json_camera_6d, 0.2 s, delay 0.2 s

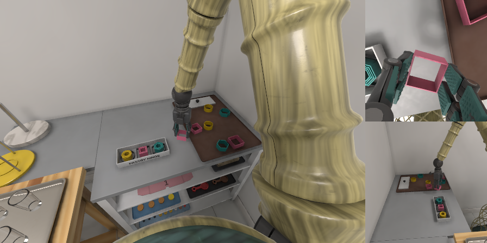R -1 55 754, 1 76 65, 97 14 -18, 50. Base. Head -24 41. Camera 1479, 0 -75 -66
{"arm": {"position": [-0.001, 0.055, 0.754], "rotation": [0.224, -0.630, 0.743, 0.974, 0.138, -0.177], "gripper": 0.050}, "base": [0.000, 0.000, 0.000], "head": [-0.418, 0.715]}

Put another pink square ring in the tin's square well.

{"arm": {"position": [-0.094, 0.076, 0.735], "rotation": [-0.018, -0.647, 0.762, 1.000, -0.019, 0.007], "gripper": 0.046}, "base": [0.000, 0.000, 0.000], "head": [-0.417, 0.715]}
